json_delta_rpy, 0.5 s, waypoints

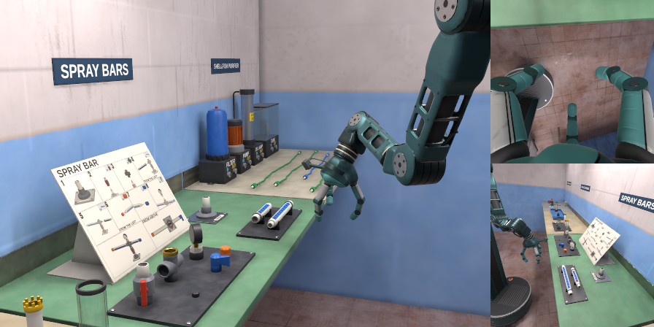R 470 -190 101, 20 -16 -97, -21 -97 11, 90, tips 0 -58 153, 44 25 153, -44 25 153. Base. Camera -242 958 504, 66 -73 -20, -74 -67 -1

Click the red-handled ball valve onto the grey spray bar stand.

{"arm": {"position": {"x": 17.4, "y": 89.0, "z": 1.3}, "rotation": {"roll": -7.0, "pitch": -2.1, "yaw": 20.7}, "grip": 0.37, "thumb": {"thumb_x": 0.0, "thumb_y": 17.7, "thumb_z": -2.0}, "index": {"index_x": -20.2, "index_y": -12.4, "index_z": -4.0}, "middle": {"middle_x": 20.2, "middle_y": -11.4, "middle_z": -4.0}}}
